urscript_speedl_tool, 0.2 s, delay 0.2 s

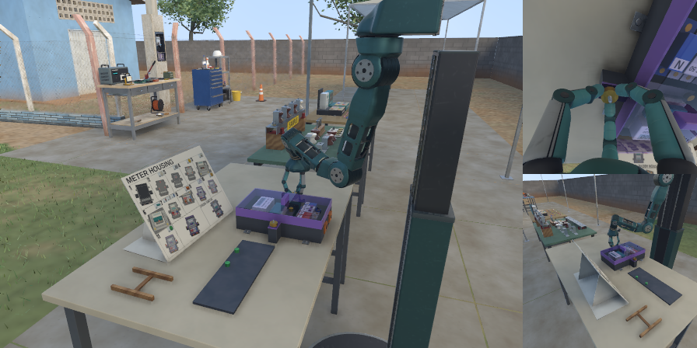R 138 570 1352, -7 99 -9, -57 -11 -81, 22, tips 0 -19 152, 16 9 152, -18 10 153. Base. Camera 646, 0 34 94, 100 0 0

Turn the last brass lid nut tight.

speedl(in_tool([0.000, 0.000, 0.000, 0.00, 0.00, 0.00]), a=5)
rq_move(188)
set_thumb([0.000, -0.032, 0.004])
set_index([0.030, 0.015, 0.000])
set_middle([-0.025, 0.014, -0.001])
set_base([0.000, 0.000, 0.00])
